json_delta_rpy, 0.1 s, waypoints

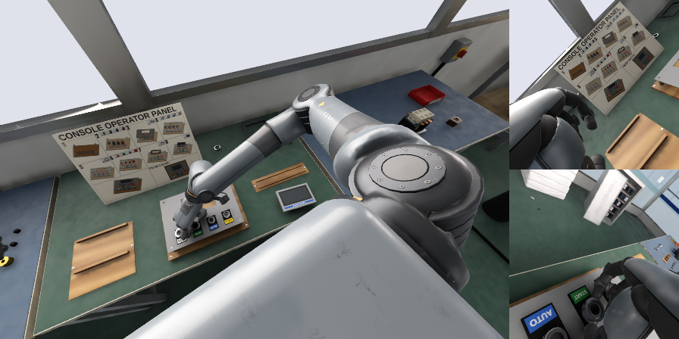R 380 37 56, 0 1 -100, -30 95 1, 18, tips 17 22 107, 26 71 109, 6 44 75, -13 40 66. L 420 393 291, 0 0 -100, -91 42 0, 19, tips 18 -21 108, 26 -70 109, 6 -44 75, -13 -40 67. Base. Head -33 57. Camera 110 -38 714, 45 -29 -84, -54 -84 0

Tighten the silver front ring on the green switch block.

{"right": {"position": {"x": -4.4, "y": 3.2, "z": 0.7}, "rotation": {"roll": 0.0, "pitch": 0.8, "yaw": 46.1}, "grip": 0.12, "thumb": {"thumb_x": 0.0, "thumb_y": 5.0, "thumb_z": 0.0}, "index": {"index_x": -1.0, "index_y": -4.9, "index_z": 0.0}, "middle": {"middle_x": 0.0, "middle_y": 0.0, "middle_z": -0.2}, "ring": {"ring_x": 0.0, "ring_y": 0.0, "ring_z": 0.1}}, "left": {"position": {"x": 0.0, "y": -0.3, "z": 0.5}, "rotation": {"roll": 0.0, "pitch": 0.0, "yaw": -0.2}, "grip": 0.21, "thumb": {"thumb_x": 0.5, "thumb_y": -0.1, "thumb_z": 0.0}, "index": {"index_x": -0.3, "index_y": 0.0, "index_z": 0.8}, "middle": {"middle_x": 0.0, "middle_y": -0.4, "middle_z": -0.3}, "ring": {"ring_x": 0.0, "ring_y": 0.0, "ring_z": 0.1}}, "base": {"forward": -0.1, "left": 0.1, "turn_left": 0.0}, "head": {"pan": 0.1, "tilt": 0.0}}
